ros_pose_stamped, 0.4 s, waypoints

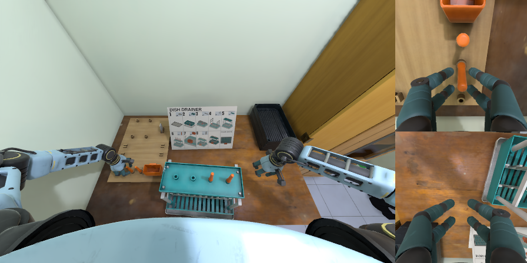R 334 -299 209, 0 0 -100, -9 100 0, 22, tips 19 -19 131, 19 19 131, -19 19 131, -19 -19 131. L 370 432 62, -1 0 -100, -100 -4 1, 25, tips 19 21 131, 19 -20 131, -19 -20 131, -19 18 131. Base. Camera 125 3 830, 57 2 -82, 3 -100 0
right_pose: {position: {x: 0.3341, y: -0.2987, z: 0.2089}, orientation: {x: -0.044, y: 0.999, z: -0.001, w: 0.001}}
right_gripper: {position: 0.0218}
right_thumb: {thumb_x: 0.0186, thumb_y: -0.0190, thumb_z: 0.1311}
right_index: {index_x: 0.0186, index_y: 0.0189, index_z: 0.1309}
right_middle: {middle_x: -0.0186, middle_y: 0.0192, middle_z: 0.1309}
right_ring: {ring_x: -0.0186, ring_y: -0.0189, ring_z: 0.1308}
left_pose: {position: {x: 0.3700, y: 0.4318, z: 0.0622}, orientation: {x: 0.720, y: -0.694, z: -0.002, w: 0.003}}
left_gripper: {position: 0.0248}
left_thumb: {thumb_x: 0.0187, thumb_y: 0.0206, thumb_z: 0.1308}
left_index: {index_x: 0.0186, index_y: -0.0204, index_z: 0.1309}
left_middle: {middle_x: -0.0186, middle_y: -0.0203, middle_z: 0.1309}
left_ring: {ring_x: -0.0186, ring_y: 0.0182, ring_z: 0.1314}
base: {forward: 0.0000, left: 0.0000, turn_left: 0.000}

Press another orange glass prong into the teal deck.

right_pose: {position: {x: 0.3343, y: -0.2994, z: 0.2086}, orientation: {x: -0.041, y: 0.999, z: -0.002, w: 0.000}}
right_gripper: {position: 0.0219}
right_thumb: {thumb_x: 0.0186, thumb_y: -0.0190, thumb_z: 0.1303}
right_index: {index_x: 0.0186, index_y: 0.0196, index_z: 0.1309}
right_middle: {middle_x: -0.0186, middle_y: 0.0194, middle_z: 0.1309}
right_ring: {ring_x: -0.0186, ring_y: -0.0197, ring_z: 0.1308}
left_pose: {position: {x: 0.3700, y: 0.4318, z: 0.0442}, orientation: {x: 0.720, y: -0.694, z: 0.003, w: -0.002}}
left_gripper: {position: 0.0114}
left_thumb: {thumb_x: 0.0187, thumb_y: 0.0141, thumb_z: 0.1308}
left_index: {index_x: 0.0186, index_y: -0.0126, index_z: 0.1309}
left_middle: {middle_x: -0.0186, middle_y: -0.0124, middle_z: 0.1309}
left_ring: {ring_x: -0.0186, ring_y: 0.0088, ring_z: 0.1314}
base: {forward: -0.0001, left: 0.0001, turn_left: 0.000}
